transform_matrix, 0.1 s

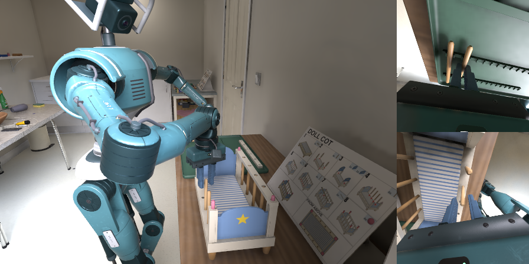R 357 -195 960, 0 0 -100, -85 -53 0, 25. L 294 502 814, -36 -6 -93, 16 -99 0, 8. Base. Camera 360 -794 1352, -4 94 -35, 100 4 0
right matrix: 0.528 -0.849 0.000 0.357 -0.849 -0.528 0.000 -0.195 0.000 0.000 -1.000 0.960; gripper: 0.025
left matrix: 0.920 0.164 -0.357 0.294 0.154 -0.986 -0.058 0.502 -0.362 -0.001 -0.932 0.814; gripper: 0.008
base: 0.000 0.000 0.000

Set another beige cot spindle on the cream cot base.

right matrix: 0.528 -0.849 0.002 0.356 -0.849 -0.528 0.000 -0.195 0.001 -0.002 -1.000 0.961
left gripper: 0.000
